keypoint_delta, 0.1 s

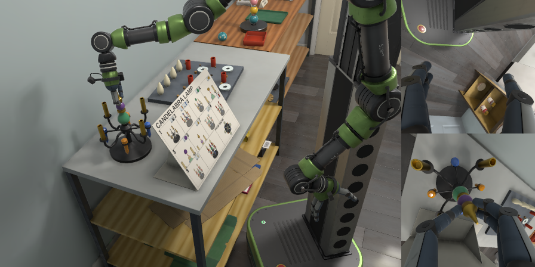R -377 770 1210, -2 96 27, -13 -27 95, 18, tips 0 -18 144, 12 16 146, -12 17 146. L 397 1058 865, 39 92 7, 91 -39 16, 126, tips 0 75 145, 12 -74 147, -12 -74 147. Base. Camera 1810, -5 62 78, 100 7 0

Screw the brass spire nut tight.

R479500504522496509554504475t500516494i500490496m500490496 L500500500 B500500500
